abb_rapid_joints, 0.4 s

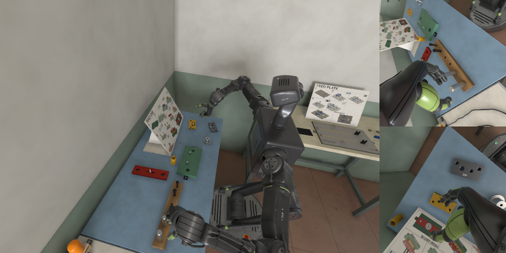R joints 102 73 -99 132 67 -88 -118, 438 -339 995, 87 -18 -47, -49 -13 -86, 70, tips 15 5 125, 24 89 125, 7 89 125, -10 40 66, -21 39 60. L joints 42 79 -14 89 101 -96 -93, 429 494 1043, 41 26 -87, 0 96 29, 36, tips 15 -21 124, 23 -72 125, 6 -72 125, -10 -40 66, -22 -39 60. Torso joints 399. Base. Camera 363 718 1758, 10 -75 -66, -98 -18 6
T_ROB_R: MoveAbsJ [101.9,73.0,-99.5,131.6,67.0,-87.8,-117.9], vmax, fine, tool0;
T_ROB_R: g_MoveTo 69.6;
T_ROB_R: Set_thumb [15.0,4.7,124.6];
T_ROB_R: Set_index [23.8,89.3,125.4];
T_ROB_R: Set_middle [6.8,89.2,125.4];
T_ROB_R: Set_ring [-9.8,40.0,66.0];
T_ROB_R: Set_little [-21.3,39.3,59.6];
T_ROB_L: MoveAbsJ [41.7,78.5,-14.3,88.8,100.5,-95.8,-93.3], vmax, fine, tool0;
T_ROB_L: g_MoveTo 36.2;
T_ROB_L: Set_thumb [14.5,-21.0,124.2];
T_ROB_L: Set_index [23.5,-72.1,125.2];
T_ROB_L: Set_middle [5.9,-72.3,125.1];
T_ROB_L: Set_ring [-9.6,-40.3,65.6];
T_ROB_L: Set_little [-21.7,-38.8,59.5];
Set_torso [398.5];
Set_base [0.0,0.0,0.0];

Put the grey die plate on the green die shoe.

T_ROB_R: MoveAbsJ [105.3,69.7,-103.4,129.8,83.7,-99.4,-125.8], vmax, fine, tool0;
T_ROB_R: g_MoveTo 69.5;
T_ROB_R: Set_thumb [15.1,4.4,124.6];
T_ROB_R: Set_index [23.8,89.5,125.4];
T_ROB_R: Set_middle [6.8,89.4,125.4];
T_ROB_R: Set_ring [-9.9,40.1,65.3];
T_ROB_R: Set_little [-21.3,39.4,59.5];
T_ROB_L: MoveAbsJ [41.7,78.5,-14.3,88.8,100.4,-95.9,-93.2], vmax, fine, tool0;
T_ROB_L: g_MoveTo 36.3;
T_ROB_L: Set_thumb [14.5,-21.1,124.2];
T_ROB_L: Set_ring [-9.7,-40.3,65.3];
T_ROB_L: Set_little [-21.6,-38.8,59.5];
Set_base [0.0,-0.1,0.0];
